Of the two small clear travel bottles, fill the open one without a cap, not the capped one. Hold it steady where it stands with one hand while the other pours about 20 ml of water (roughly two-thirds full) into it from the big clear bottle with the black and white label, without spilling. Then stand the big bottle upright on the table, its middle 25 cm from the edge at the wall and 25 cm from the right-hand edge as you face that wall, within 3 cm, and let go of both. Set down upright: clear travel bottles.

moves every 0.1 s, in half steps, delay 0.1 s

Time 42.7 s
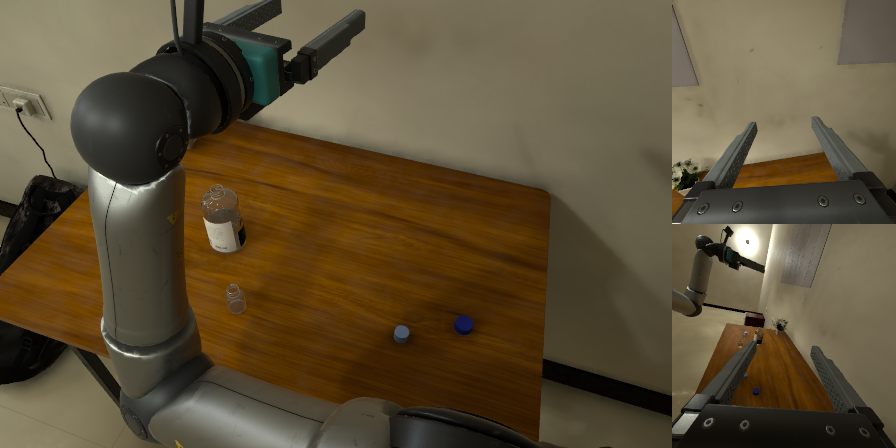C548 R607588328419506559557483580080e642643262 L498556365546506589589494454080e465618297

hold
R491500505 L494506501498498501500
R478502511499498503500 L486514504494494501500
R457504521499494505500 L473528509488488503500
R435508535497490507500 L459544513481482504500
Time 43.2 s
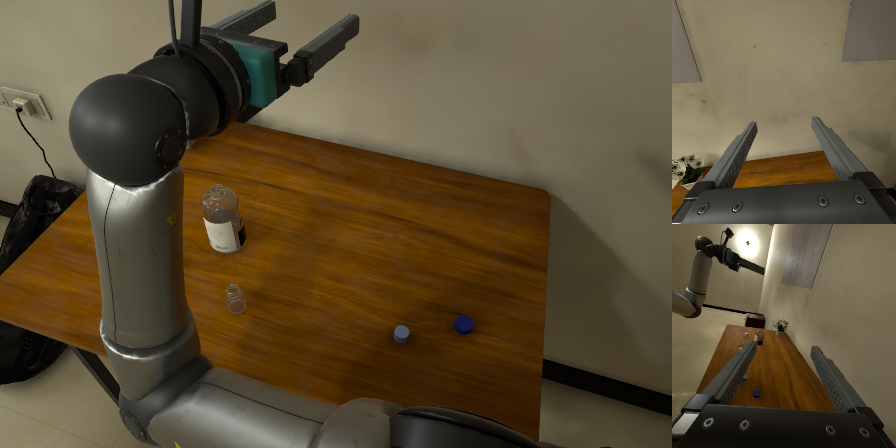C548 R602589331418505557556485582080e639643263 L495559366542511590591493459080e465618296

R416510546498488508500 L447556516475478506500
R407510551499488510500e439508539 L439562518474476507500
R405510552497488511500e435504539 L439562518474474507500
R404510553496488509500e438500537 L439562516474472507500
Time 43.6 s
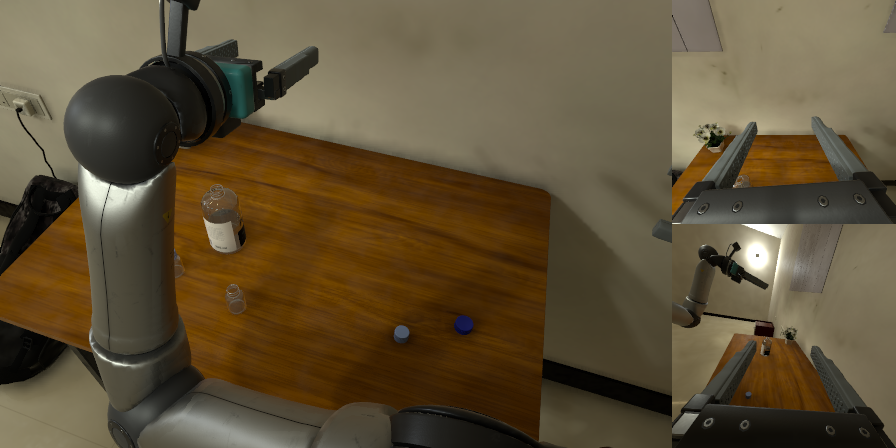C548 R582591342413500549548490587080e628644272 L483572370525529592597491477080e463618292

R404512553496488509500e440496536 L439564516472474508500
R404512553497488511500e439492534 L438564517472474508500
R404510553497488511500e439488534 L438562514472474508500
R405510552496488509500e439482534 L439562511474474507500
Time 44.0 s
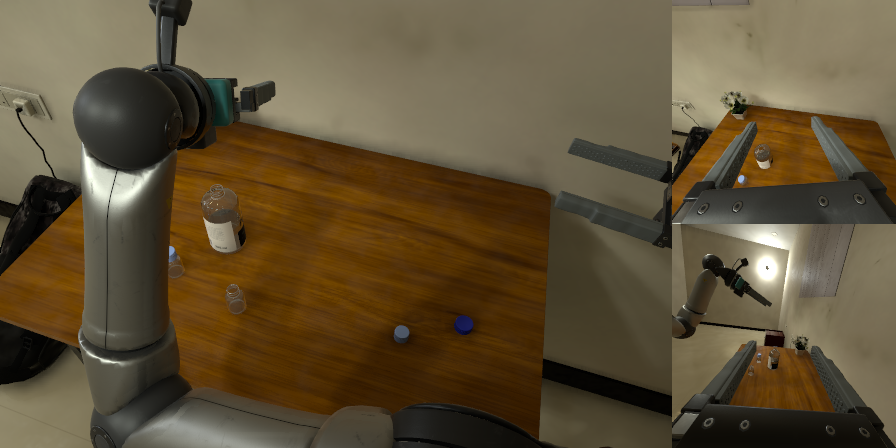C548 R561593354408494540540495592080e614643280 L469586373505549587600494498080e460616290

R404512553496488509500 L439566516474474507500
R404512553497488511500e458472535 L441572522475474506500
R407518547498492508500e482472532 L455578530481482504500
R413526538499496505500e496476528 L473578540490490503500
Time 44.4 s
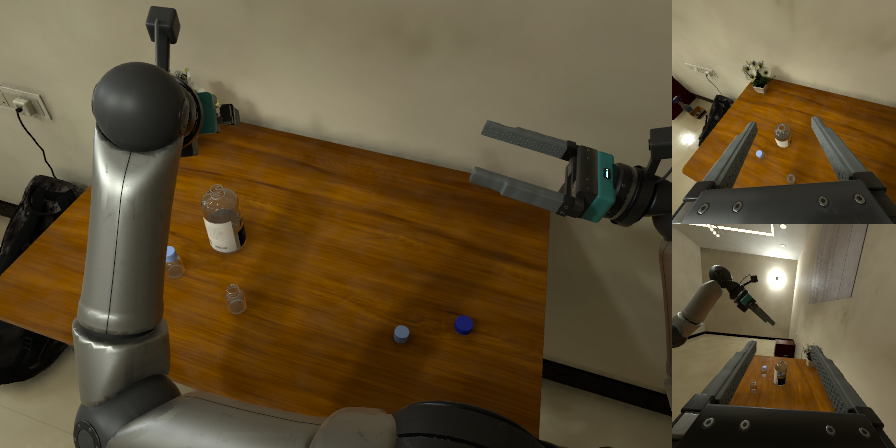C548 R540596364406489531531499595080e606637287 L457601378489563577599499515080e459615288

R433526529e495482519 L487566536497496502500
R456520520e494488513 L495546526
R477510509e497492507 L499522514
R493506504 L499508505
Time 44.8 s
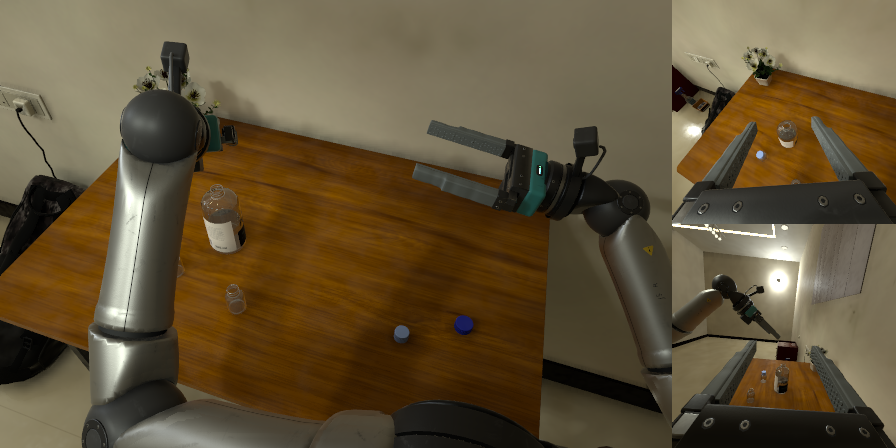C548 R529600369406487531531500595080e604634291 L456612384487564575598500517080e460617288

hold
hold
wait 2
R500502500
R500508500e501508502 L500506500e498506501
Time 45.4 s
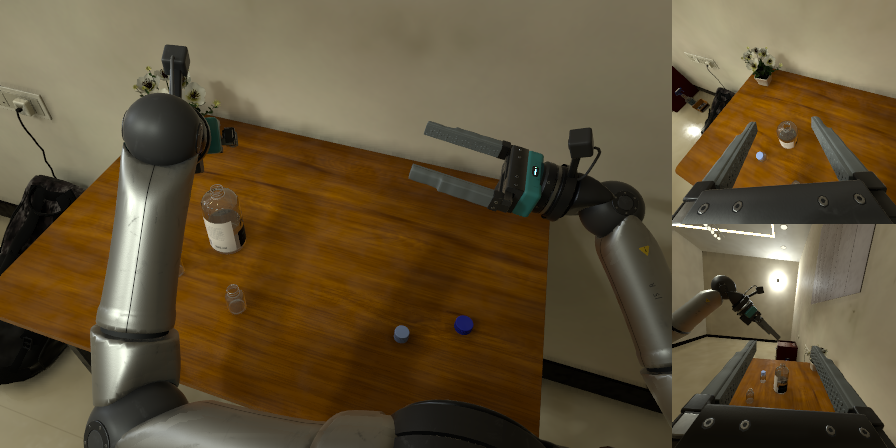C548 R529600369406487531531500595080e605634290 L455612384487564576599500517080e460617288

R500520500e501520502 L500518500e498518501
R500532500e501532502 L500532500e498530501
R500542500e500540500 L500542500e500540500
R500552500e499546498 L500552500e503548498
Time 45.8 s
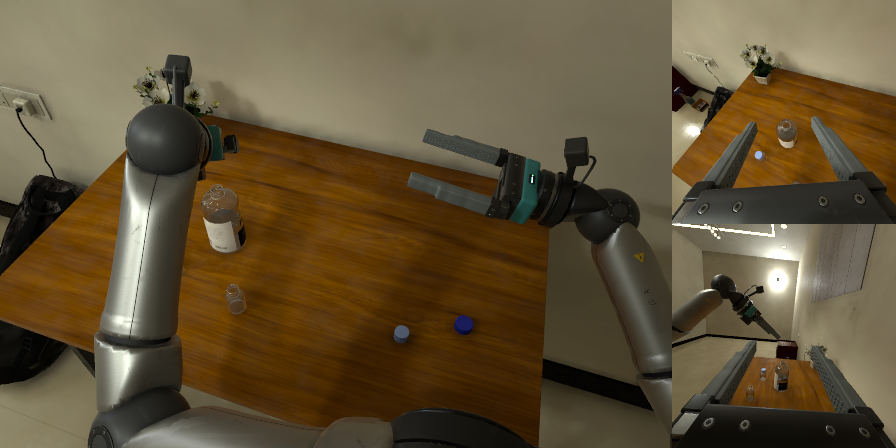C548 R529606369406488531531500595080e605640290 L455617384487564576599500517080e460624287

R500550500e499544498 L500550500e502548499
R500546500e499542498 L500548500e502544499
R500540500e500540500 L500540500e500540500
R500538500e500540500 L500540500e499540503
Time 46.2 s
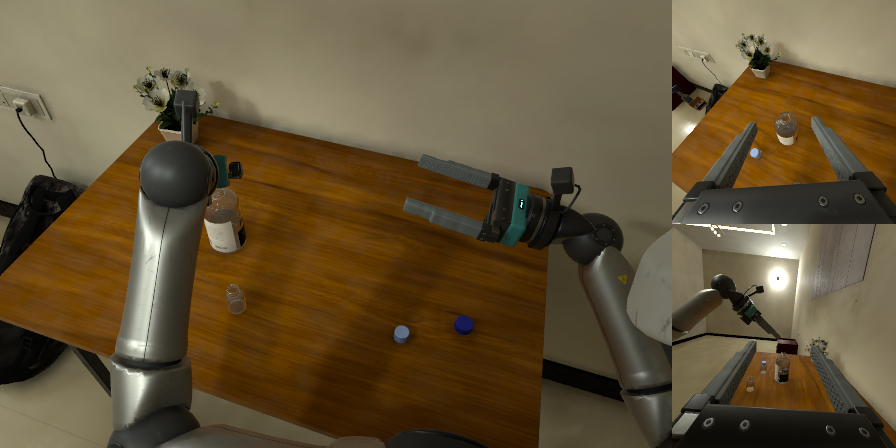C548 R529617369406488531531500595080e605649290 L455628384487564576599500517080e461634287

R500538500e500540500 L500540500e499540503
R500540500e500540500 L500542500e500540500
R500540500e500540500 L500542500e500540500
R500542500e500540500 L502540499e500540500
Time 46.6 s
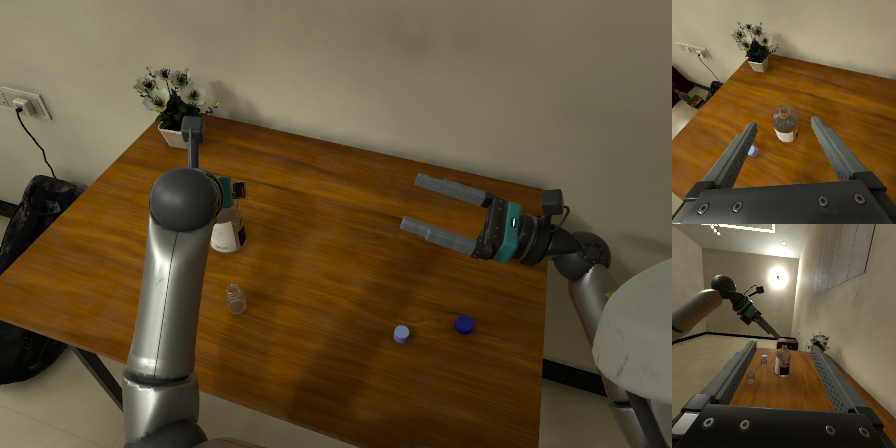C548 R529625369406487531531500595080e605658290 L455637384487564576599500517080e461643287

R500538500e500538500 L500538500e499538503
R500538500e500538500 L500538500e499538503
R500538500e500540500 L500540500e498538501
R500540500e500540500 L500540500e498540501
